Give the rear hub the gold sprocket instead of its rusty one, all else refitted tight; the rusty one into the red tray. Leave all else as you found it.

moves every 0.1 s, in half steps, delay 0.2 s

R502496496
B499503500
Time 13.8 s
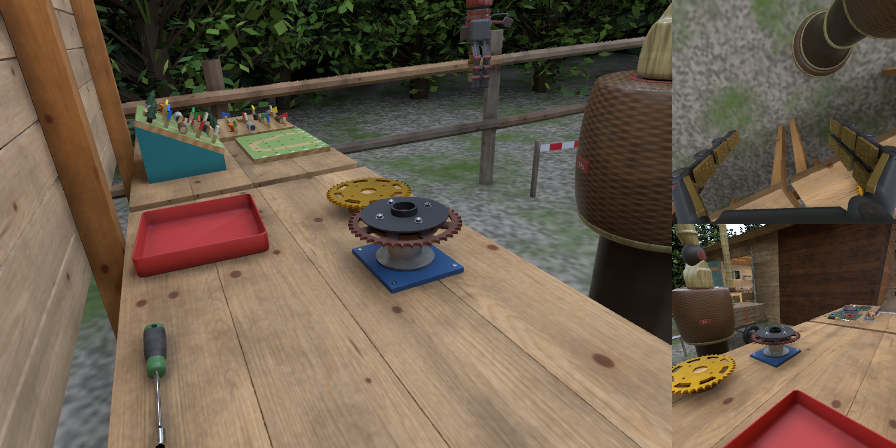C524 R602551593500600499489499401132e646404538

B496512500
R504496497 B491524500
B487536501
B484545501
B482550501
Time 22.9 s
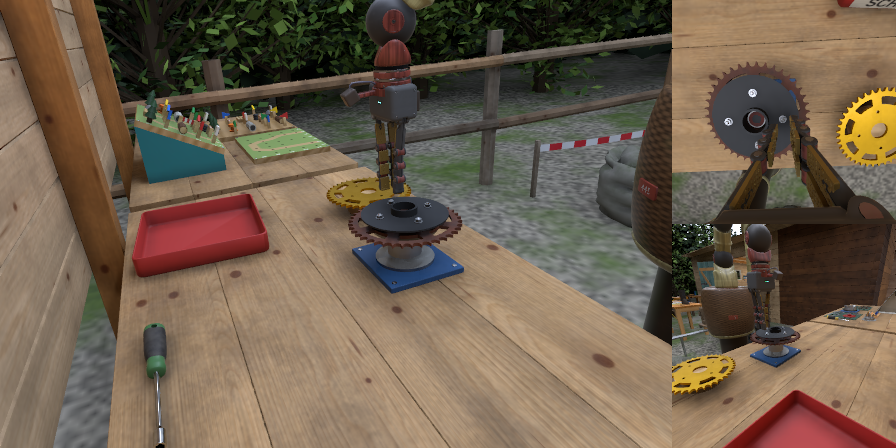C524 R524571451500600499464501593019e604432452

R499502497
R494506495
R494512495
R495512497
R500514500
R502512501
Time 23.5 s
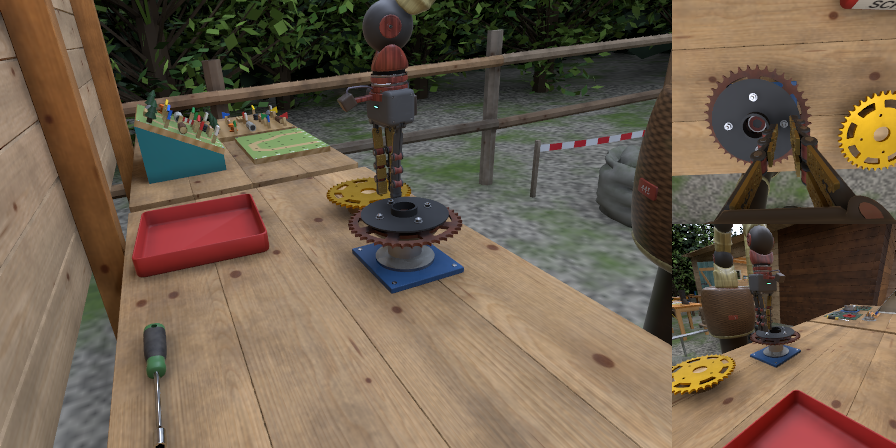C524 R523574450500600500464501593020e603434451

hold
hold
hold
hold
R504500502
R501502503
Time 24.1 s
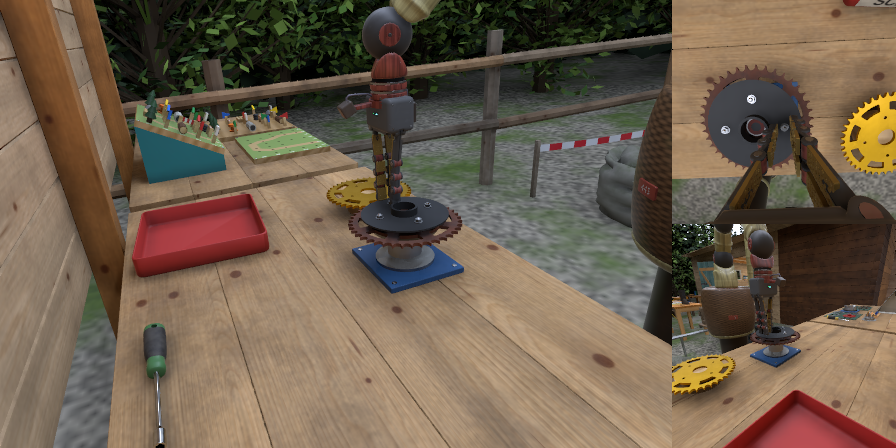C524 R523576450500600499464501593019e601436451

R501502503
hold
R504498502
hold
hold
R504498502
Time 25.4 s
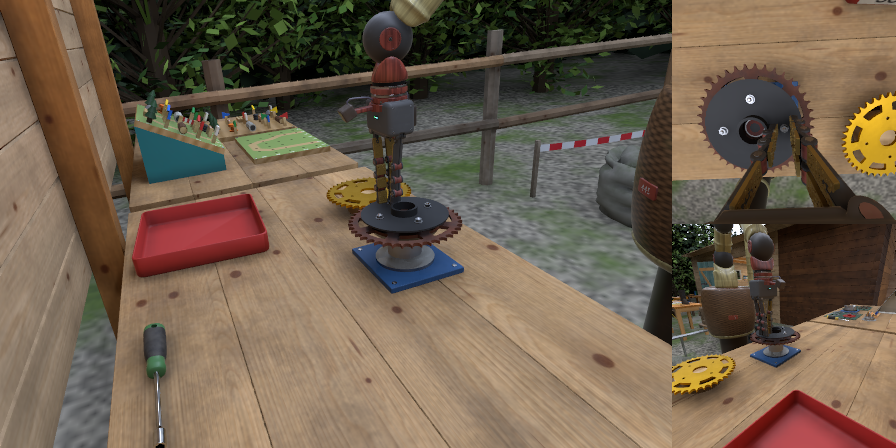C524 R523578450500600500464501593019e601437451

hold
R502500501
R501498503500500500490
R501498503499500502490
R501498503499500502490
hold
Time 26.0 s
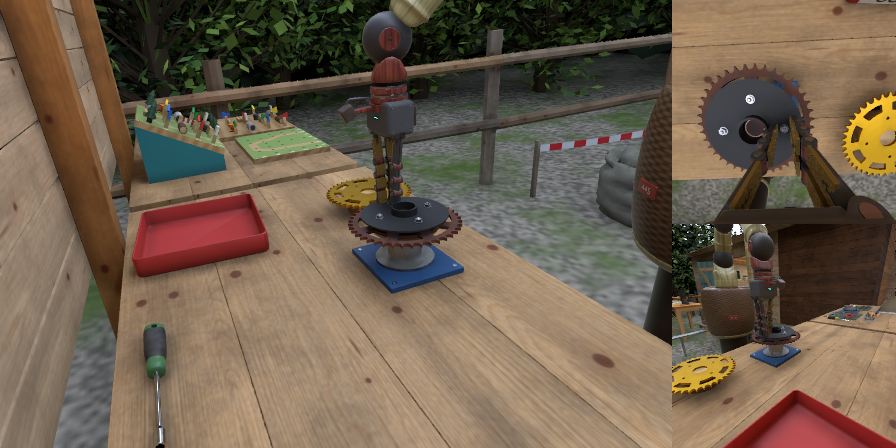C524 R523578450501600500464501593019e601437451

R504498502500500500484
hold
hold
hold
hold
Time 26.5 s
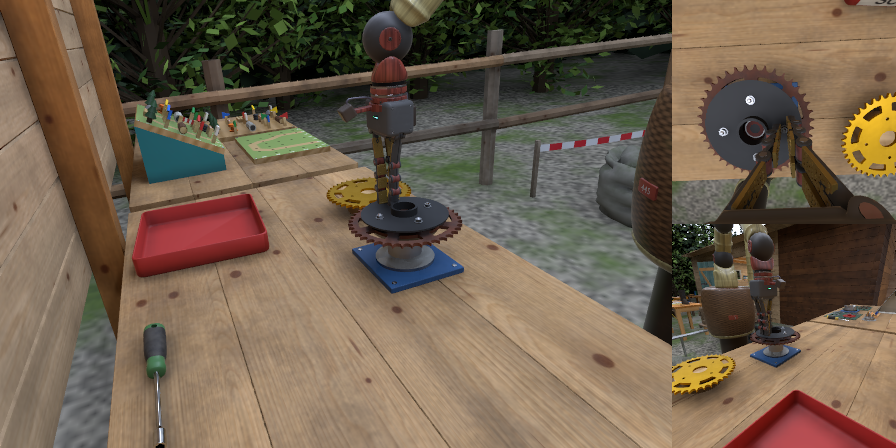C524 R522578450500600499464501593009e601437451

hold
hold
hold
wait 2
R502516501
R502530501500494500500
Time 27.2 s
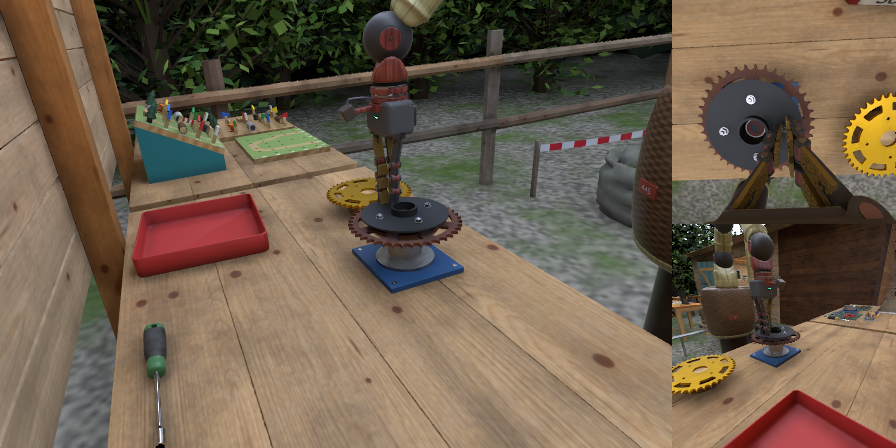C524 R523578449500600499464501593007e601437451

R502534501500462500500
R504534502500426500500
R504534502500402500500
R504534502500404500500
R504534502500436500500
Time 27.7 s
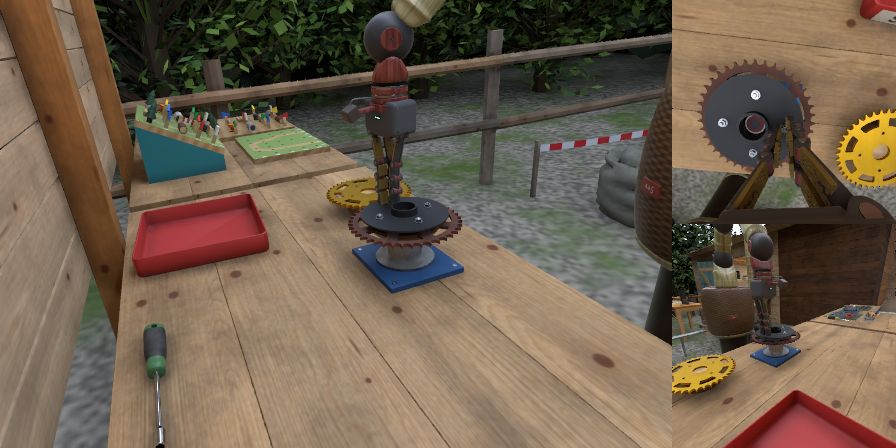C524 R523578450500600499436500577006e600438451

R504534502500472500500
hold
hold
R504516502500456500500
R503500504500412500500
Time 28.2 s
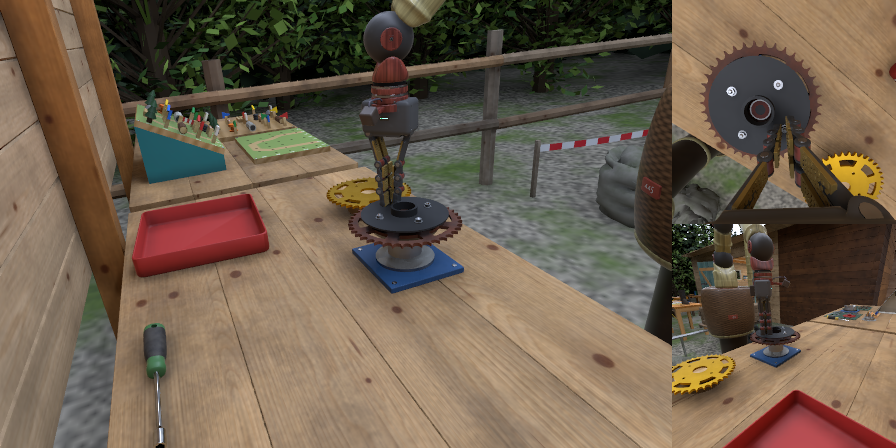C524 R523578450500600499413500549006e600438451

R503496504500388500500
R503496504500388500500
R501496503501386503500
R501496503501394503512
R502496501499428502500
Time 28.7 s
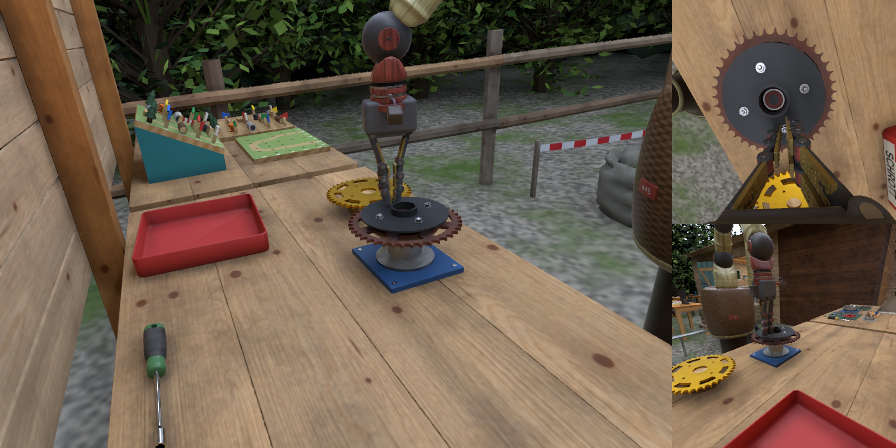C524 R523578450501600499403501475007e601437451

hold
hold
R502496501
hold
hold
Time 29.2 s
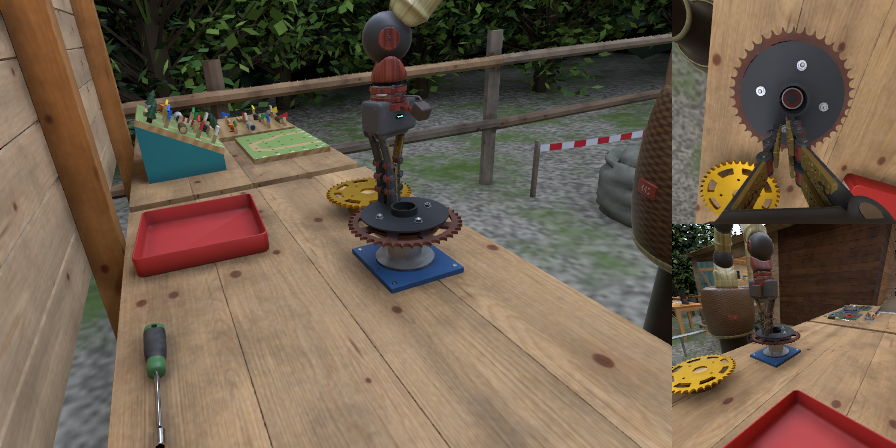C524 R523578450501600499421500439012e601437451

hold
hold
hold
R502496501500506500500
R502496501500544500500
R502496501500588500500
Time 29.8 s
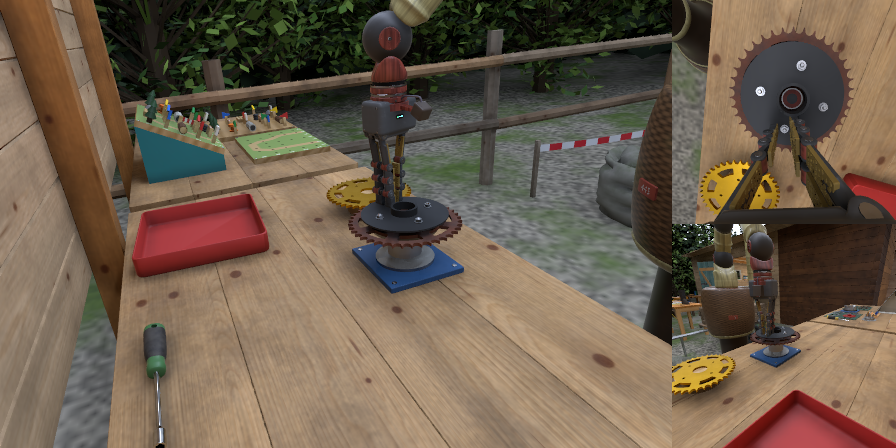C524 R523578450501600499420500440019e601437451

R502498501500614500500
R502498501500618500500
R502498501500618500500
R504496502500618500500
R504496502500618500500
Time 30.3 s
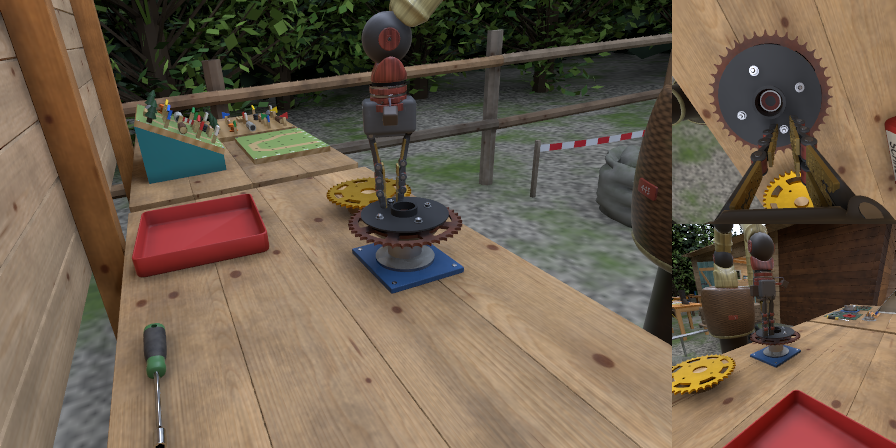C524 R522578450501600499403501524019e601437451

R503496504499618502488
R501496503499618502500
R504496502500610500481
R504496502498574499500
hold
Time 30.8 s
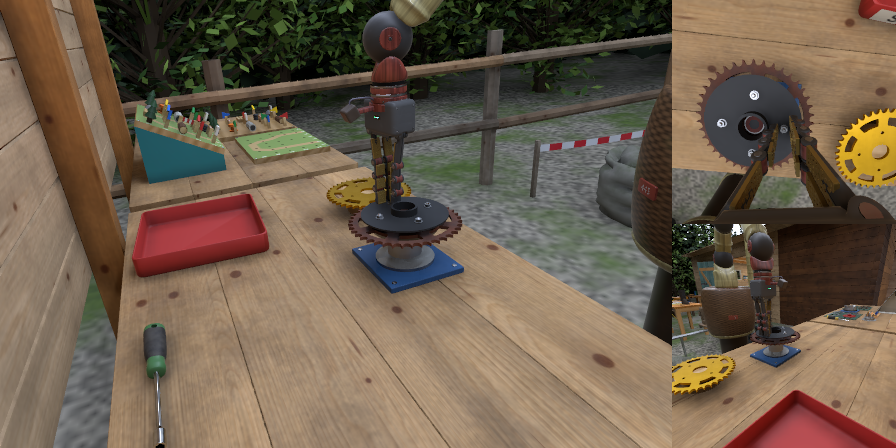C524 R523577450500600499468501595014e601437451

hold
hold
hold
hold
R503498504502500501500
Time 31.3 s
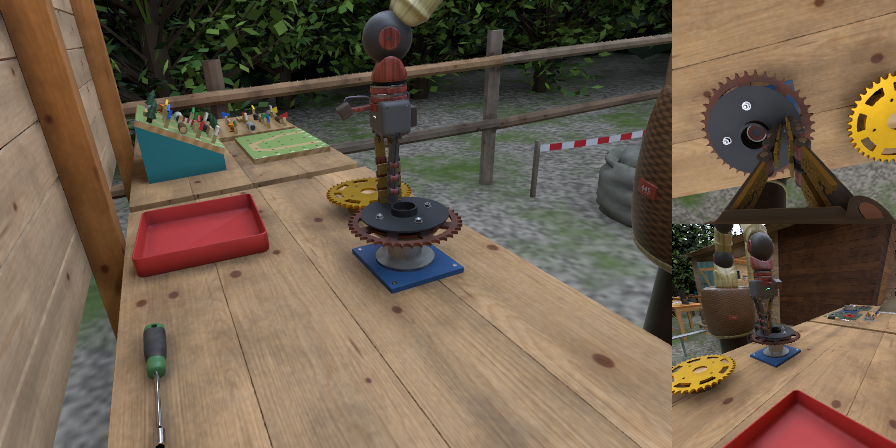C524 R523577450500600499481501598007e601437451

hold
hold
R503498504500454500500
R504498502500408500500
R504498502500382500500
R504498502502380501500
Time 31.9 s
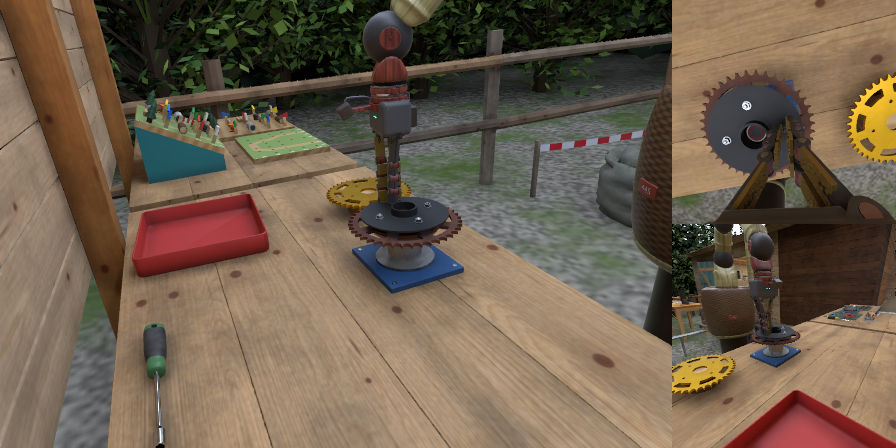C524 R523577449500600499464501593007e601437451

R503498504502382501500
R503498504500382500500
R503498504500382500500
R503496504500382500500
R501498503499382502500
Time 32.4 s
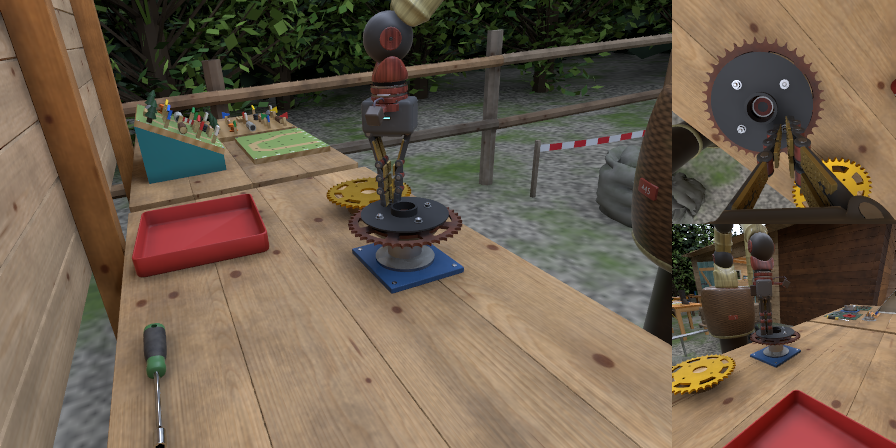C524 R523577450501600499402501517007e601437451

R501498503500388500512
R501496503500426500500
hold
R502496501
R502496501499500502500
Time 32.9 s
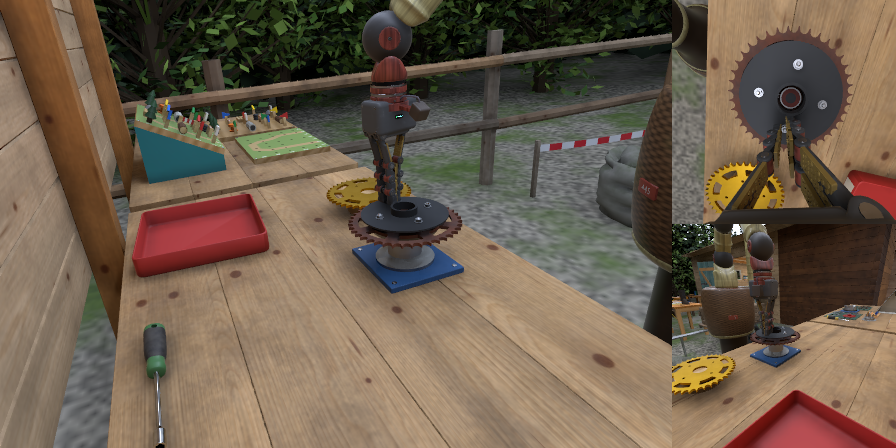C524 R523577450501600499421500439007e601437451

hold
hold
hold
hold
hold
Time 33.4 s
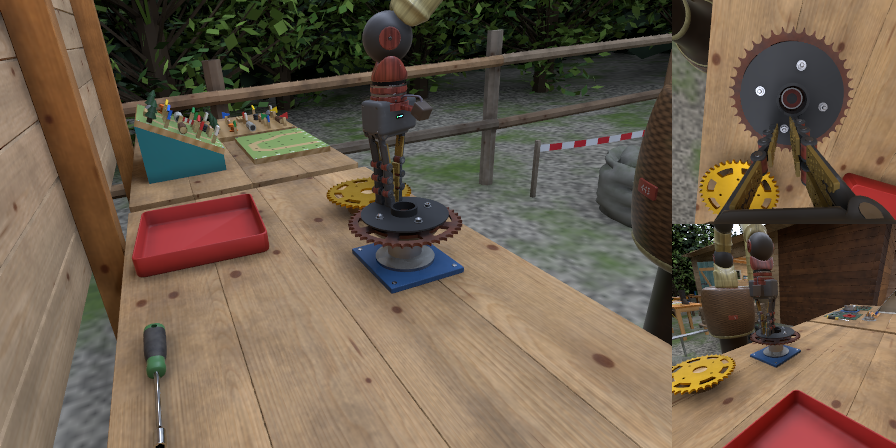C524 R523577450500600499421500438019e601436451

R502498501500508500500
R502496501500546500500
R502496501500586500500
R502496501500612500500
R504498502500618500500
R502496501500618500500
R501496503498618499500
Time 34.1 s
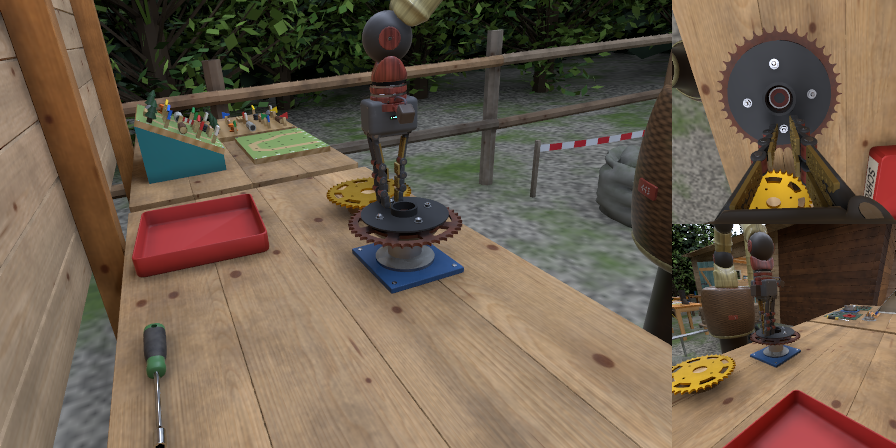C524 R523577450500600499400500493019e601437451

R501496503497618501500
R503498504500618500488
R504496502500618500500
R504496500500612500481
R504496502500574500500
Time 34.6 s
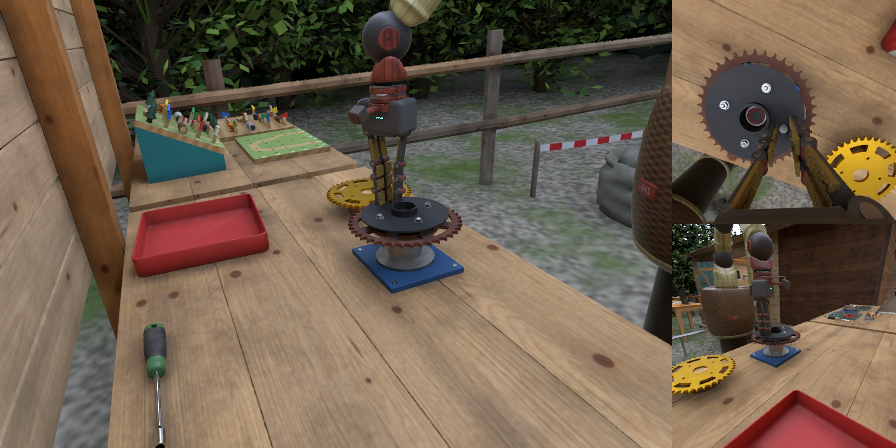C524 R522578450501600499442501581019e601437451

R504498502500530500500
hold
hold
R503498504500500500500
hold
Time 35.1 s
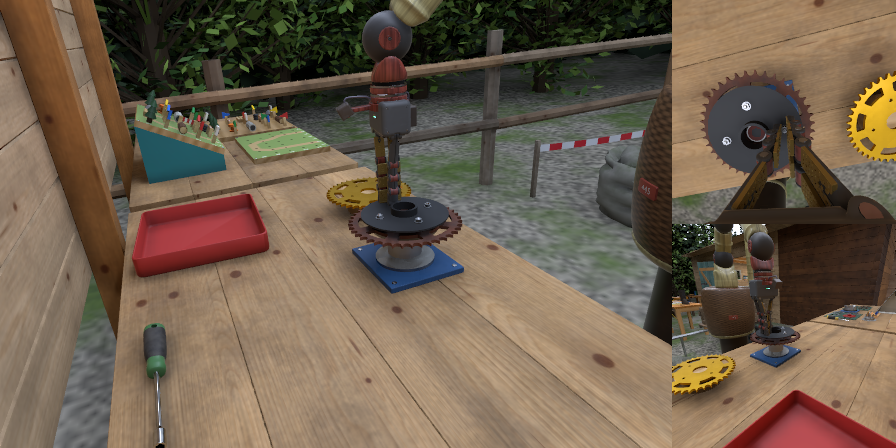C524 R523577449500600499481501598007e601437451

hold
R503496504500454500500
R504496502502408501500
R504496502502382501500
R504496502501380503500
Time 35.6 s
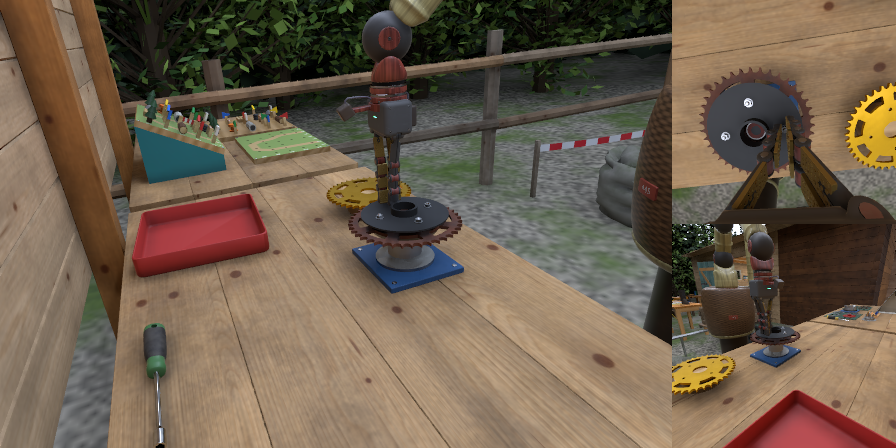C524 R523577449501600499454501589007e601437451

R503496504500382500500
R503496504500382500500
R503496504500382500500
R503496504500382500500
R501496503500382500500
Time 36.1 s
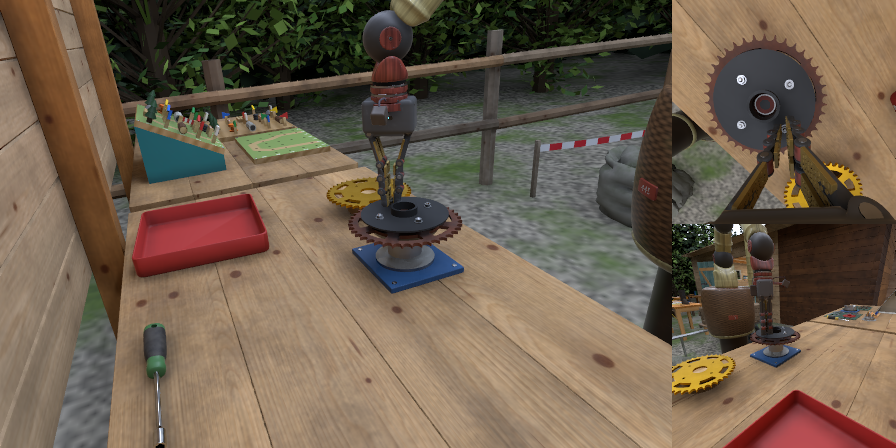C524 R523577450500600499400500507007e601436451

R501496503500388500512
R501496503499426502500
hold
hold
hold
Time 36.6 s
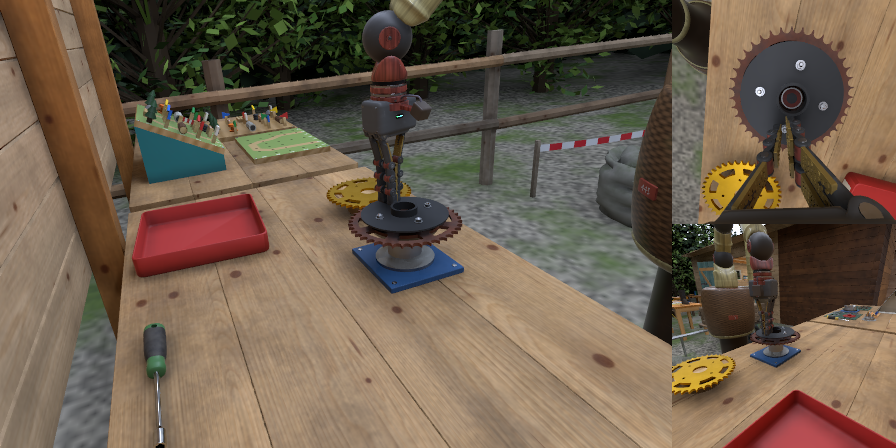C524 R523577450500600499421499438011e601436451

hold
hold
hold
R502496501500506500500
R502496501500544500500
R502496501500588500500
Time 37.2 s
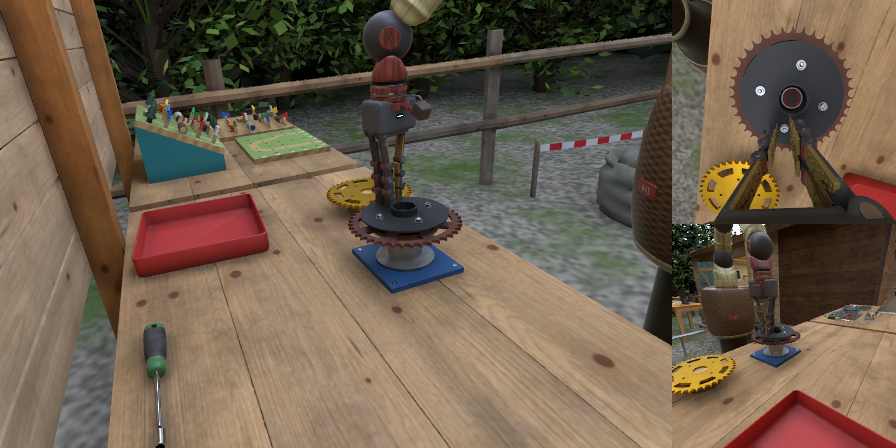C524 R523577450500600499420499440019e601436451

R502498501500614500500
R502498501500618500500
R504496502498618499500
R504496502498618499500
R504496502500618500500
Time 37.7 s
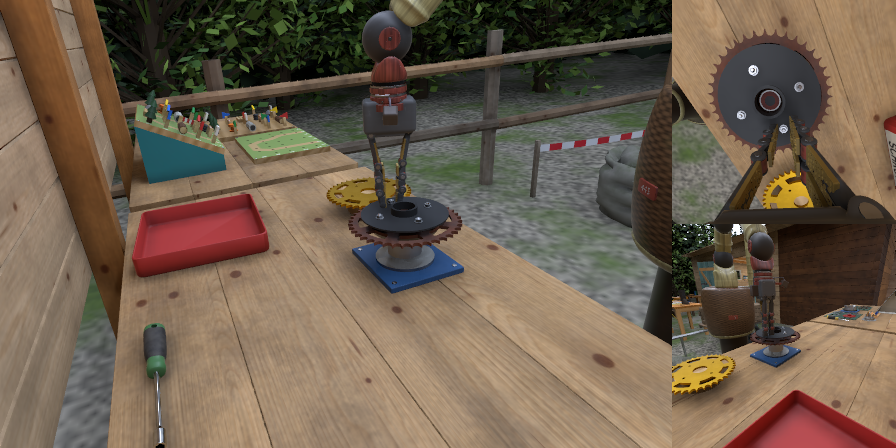C524 R522577450500600499403500524019e601437451

R502498501500618500488
R502496501500618500500
R504496502500612500481
R504496502500574500500
hold
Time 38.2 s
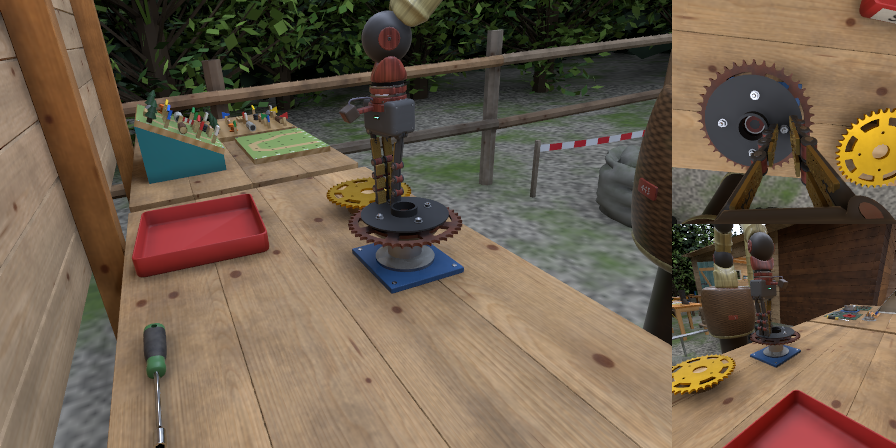C524 R522577450501600499468501595017e601437451

hold
hold
hold
hold
hold
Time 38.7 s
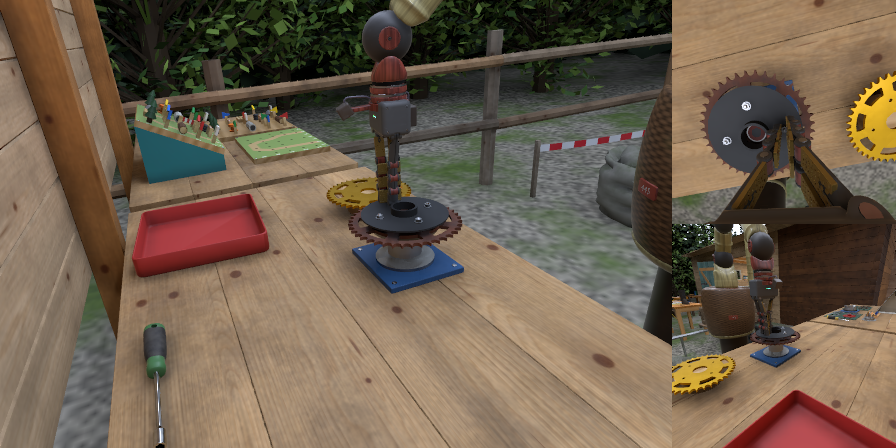C524 R523577449501600499481501598007e601437451

R503496504500456500500
R504496502500410500500
R504496502501384503500
R504496502501380503500
R503496504500380500500
R503496504500382500500
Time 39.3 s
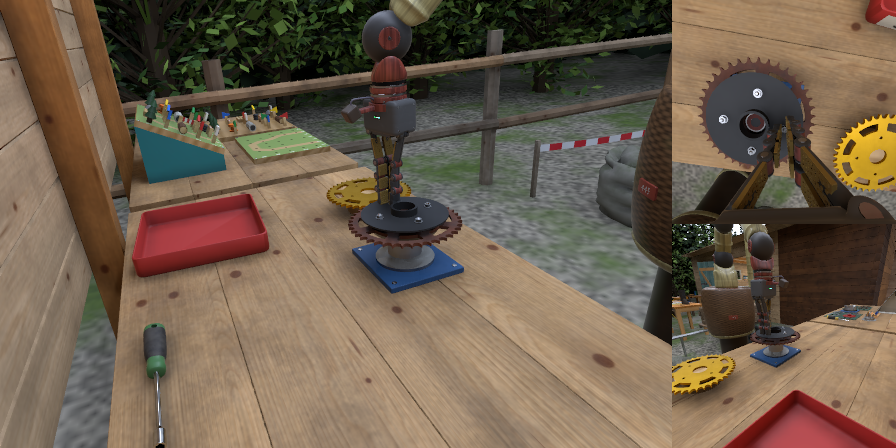C524 R523577450500600499430500571007e601436451

R503496504500382500500
R503496504502382501500
R501496503502382501500
R501496503500390500512
R501496503500426500500
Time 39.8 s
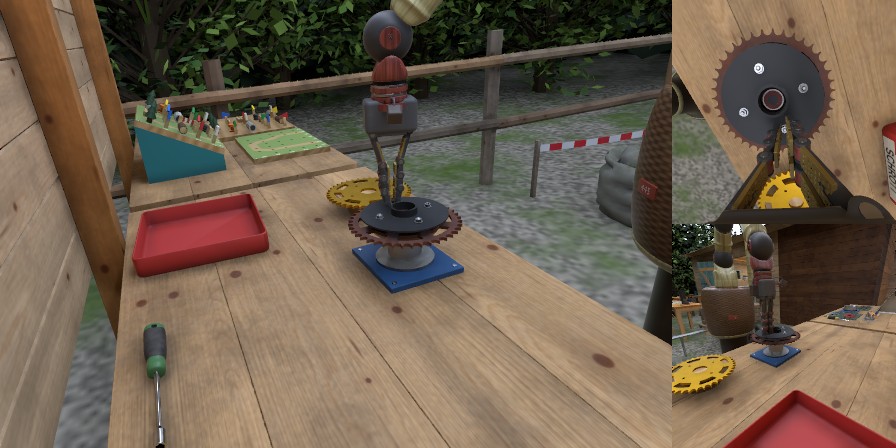C524 R523577450500600500403500477007e601436451

hold
hold
hold
hold
hold
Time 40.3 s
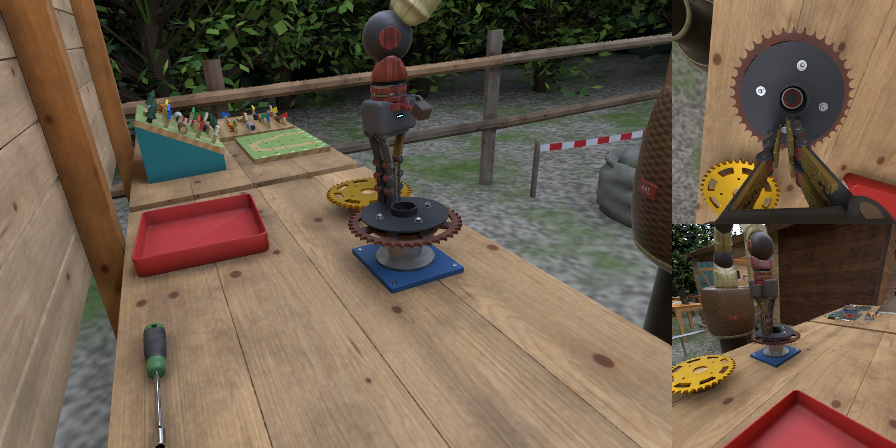C524 R523577450500600500421500438010e601437451

hold
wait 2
R502496501500506500500
R502496501500544500500
R502496501499588502500
R502498501499614502500
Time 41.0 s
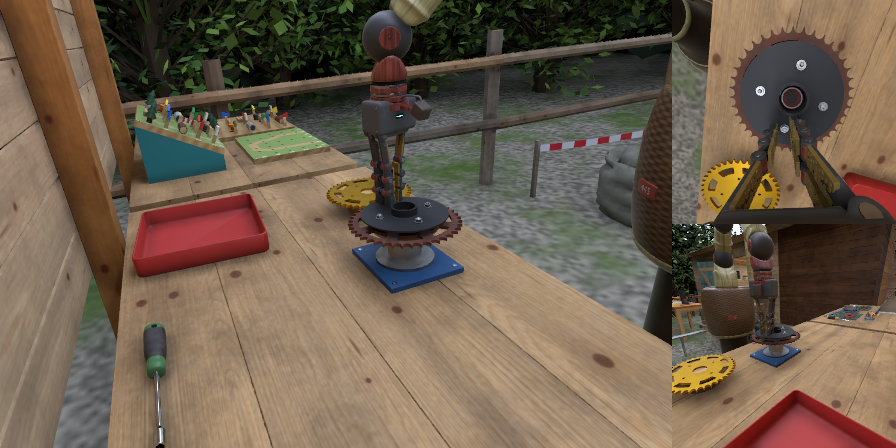C524 R523577450500600500419500441019e601437451

R504498502498618499500
R504496502498618499500
R502496501500618500500
R502496501500618500500
R502496501500618500488
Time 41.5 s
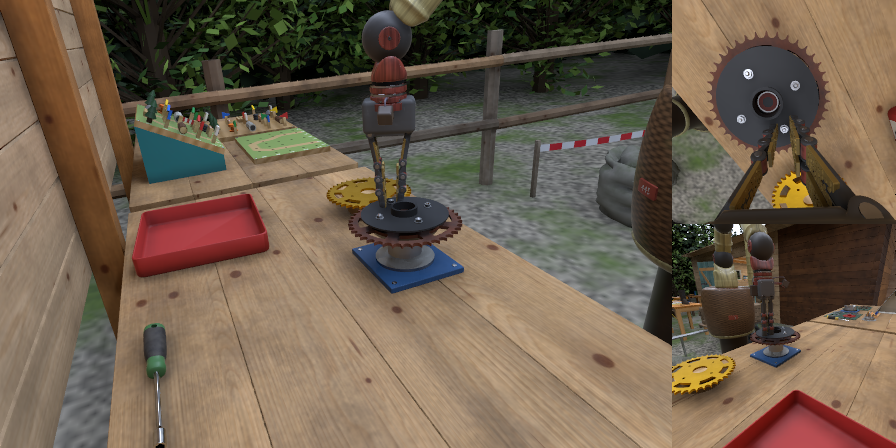C524 R522577450500600499406501533019e601437451

R503496504499618502500
R504496502500610500481
R504498502500574500500
hold
hold
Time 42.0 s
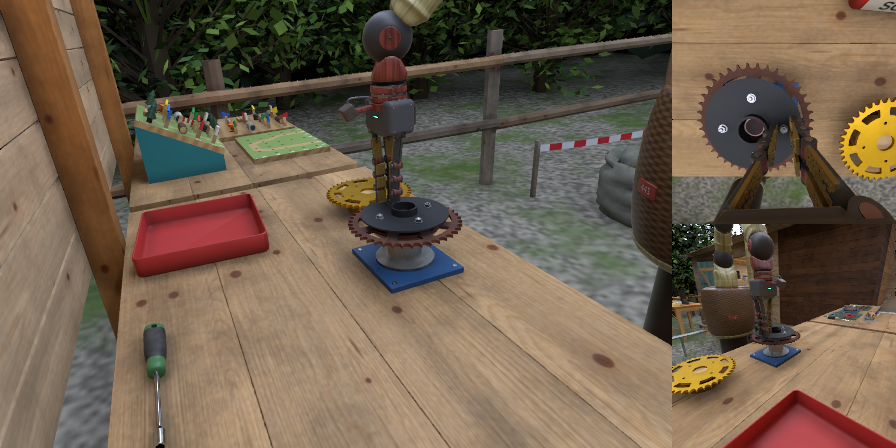C524 R523577450501600500475501597015e601437451

hold
hold
hold
hold
R503496504499454502500
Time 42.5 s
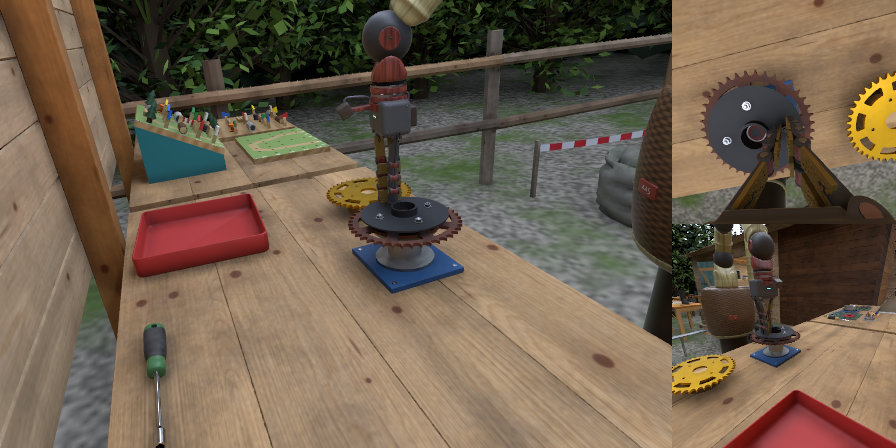C524 R523577449501600500481501598007e601437451

R504496502499410502500
R504496502500384500500
R504496502502380501500
R503496504502380501500
R503496504500382500500
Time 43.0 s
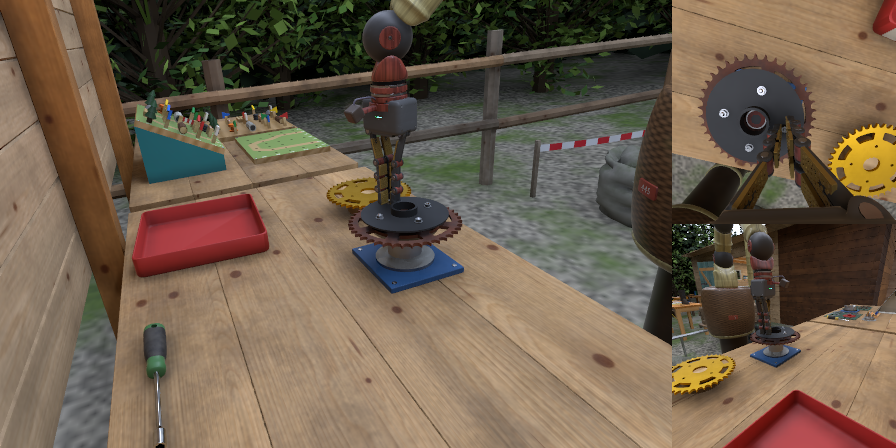C524 R523577450501600499423501563007e601437451

R503496504500382500500
R503496504500382500500
R503496504499382502500
R501496503500390500512
R501496503500426500500
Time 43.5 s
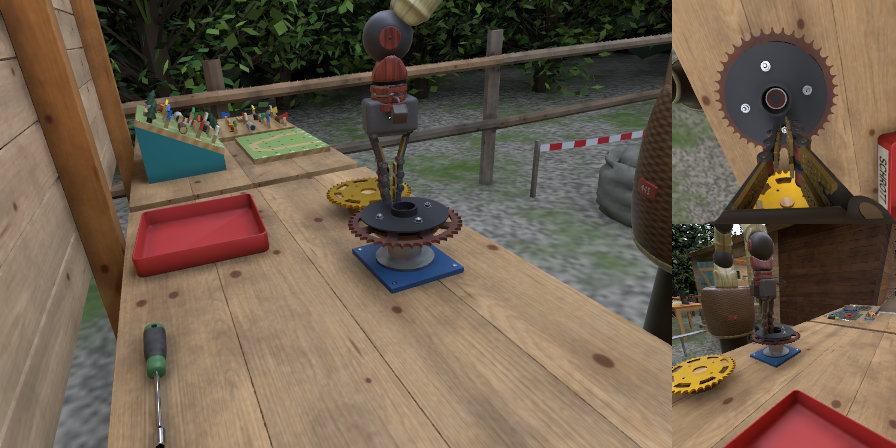C524 R523577450500600499406500467007e601436451

R502496501
hold
hold
hold
hold
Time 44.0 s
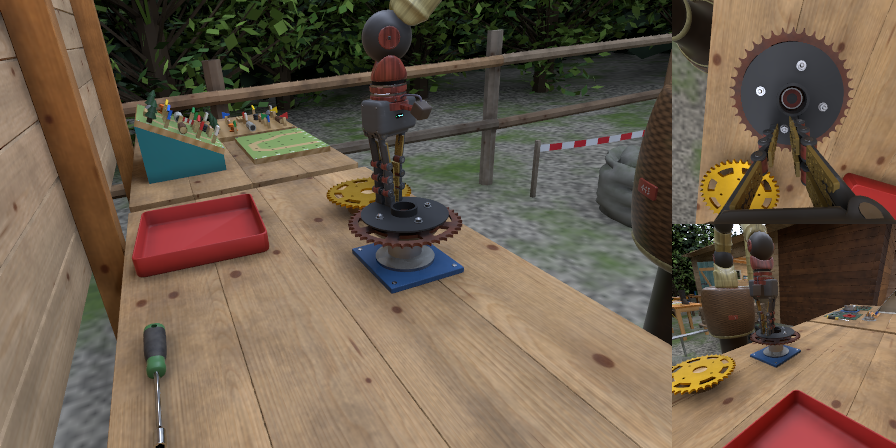C524 R523577450501600499421500439019e601437451

hold
R502496501499506502500
R502496501500544500500
R502496501500588500500
R501496503500614500500
R501498503500618500500
R504498502500618500500
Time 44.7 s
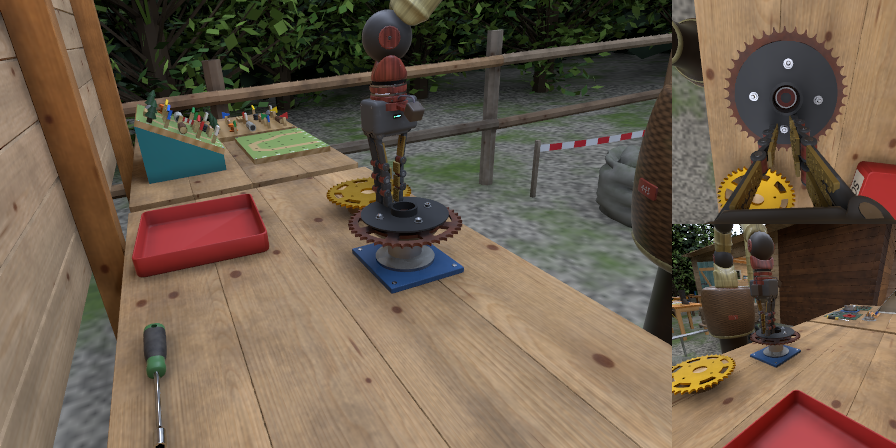C524 R523577450501600499407500464019e601437451

R504496502500618500500
R504496502499618502500
R502496501499618502488
R504498502498618499500
R502496501498610499481
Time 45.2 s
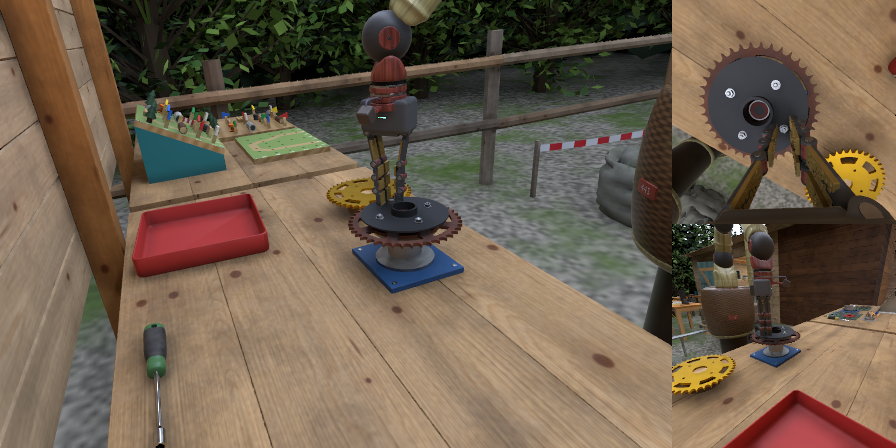C524 R522577450500600500427500568019e601436451

R501496503500574500500
hold
R504496502
hold
hold
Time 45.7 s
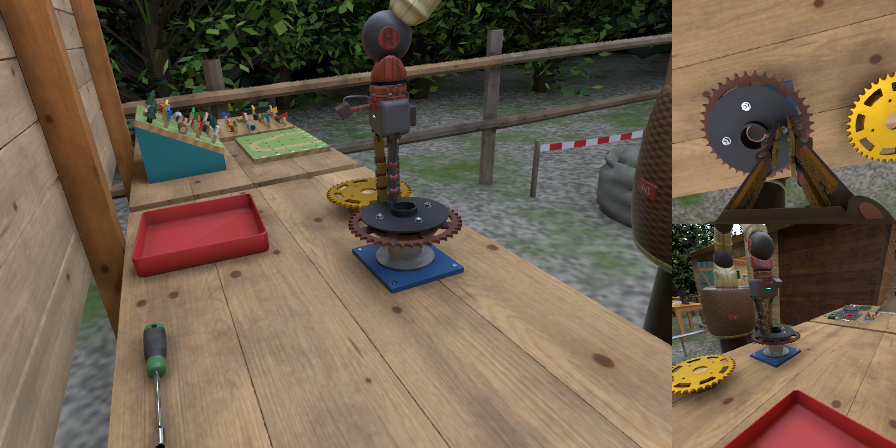C524 R523577450501600499481501598008e601437451

hold
hold
R503496504500454500500
R504496502500410500500
R504496502500384500500
